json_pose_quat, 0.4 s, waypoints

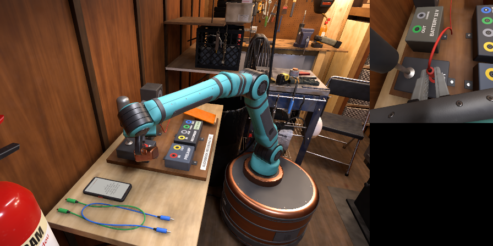R 407 720 125, 47 -51 -72, -73 -68 0, 13. Camera -136 1185 596, 51 -70 -51, -80 -60 2
{"arm": {"position": [0.407, 0.720, 0.125], "rotation": [0.149, 0.851, -0.369, 0.343], "gripper": 0.013}}

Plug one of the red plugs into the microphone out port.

{"arm": {"position": [0.408, 0.720, 0.114], "rotation": [0.150, 0.848, -0.369, 0.350], "gripper": 0.000}}
